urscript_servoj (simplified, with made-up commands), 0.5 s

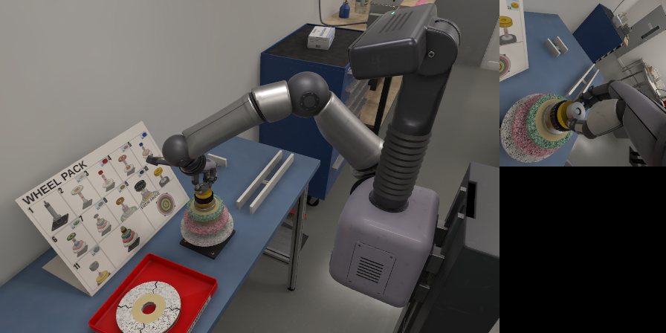R joints 142 -13 27 81 -40 -82 132, 497 -39 200, 0 0 -100, 3 -100 0, 22, tips 12 22 104, 20 58 105, 4 56 104, -8 36 47. Torso joints 726. Base. Camera 38 558 806, 38 -71 -59, -88 -47 0
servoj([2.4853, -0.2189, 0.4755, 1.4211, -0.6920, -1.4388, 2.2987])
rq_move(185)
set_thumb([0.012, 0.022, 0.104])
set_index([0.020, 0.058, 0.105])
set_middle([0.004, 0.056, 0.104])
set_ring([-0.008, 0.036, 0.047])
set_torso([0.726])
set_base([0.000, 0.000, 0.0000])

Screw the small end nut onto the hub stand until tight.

servoj([2.6473, -0.0368, 0.5569, 1.7909, -1.0631, -1.0105, 1.9316])
rq_move(142)
set_thumb([0.012, 0.014, 0.104])
set_index([0.020, 0.065, 0.105])
set_middle([0.004, 0.064, 0.105])
set_ring([-0.008, 0.035, 0.050])
set_torso([0.725])
set_base([0.000, 0.000, -0.0002])
